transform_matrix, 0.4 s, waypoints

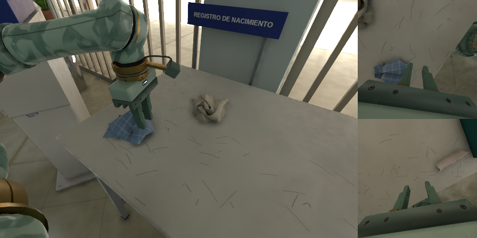R 435 -186 197, 9 -3 -100, -34 -94 0, 40. L 413 297 142, 1 -7 -100, -97 -25 1, 26. Base. Head 35 42. Camera 206 48 425, 61 42 -67, 57 -82 0
right matrix: 0.937 -0.340 0.085 0.435 -0.339 -0.940 -0.027 -0.186 0.089 -0.004 -0.996 0.197; gripper: 0.040
left matrix: 0.252 -0.968 0.012 0.413 -0.965 -0.252 -0.072 0.297 0.072 0.007 -0.997 0.142; gripper: 0.026
base: 0.000 0.000 0.000
head: 0.608 0.734

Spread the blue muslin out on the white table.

right matrix: 0.967 0.087 0.240 0.451 0.079 -0.996 0.042 -0.187 0.243 -0.022 -0.970 0.195
left matrix: 0.392 -0.920 0.006 0.403 -0.919 -0.392 -0.031 0.400 0.031 0.007 -0.999 0.099
head: 0.605 0.734
